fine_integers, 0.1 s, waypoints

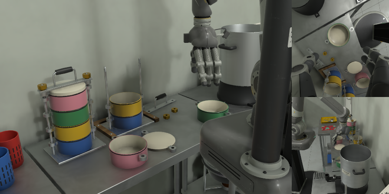R 487 -61 192, -1 0 -100, -97 26 1, 133, tips 0 -79 176, 30 77 178, 0 77 178, -30 122 159. Camera -450 570 559, 85 -37 -38, -41 -91 -4
48703,-6076,19186,19103,-24889,-59,13344,0,-7926,17564,3034,7683,17805,0,7748,17786,-3034,12206,15938

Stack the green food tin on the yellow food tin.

48675,-7803,17393,17622,-25968,-92,13327,0,-7984,17572,3034,7712,17796,0,7769,17770,-3034,12392,15775
